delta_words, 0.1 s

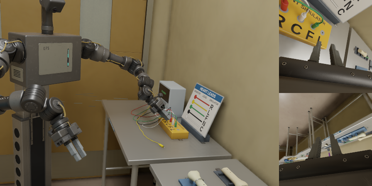R -180 514 931, 60 76 -24, 38 0 93, 24. L 224 572 1588, 73 66 -18, 29 -54 -79, 24. Base. Camera 688, 2 26 97, 100 -9 0

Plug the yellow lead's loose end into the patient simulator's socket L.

R right 0 L left 6 down 3 near 11 tipnear 8 ccw 4 tipleft 3
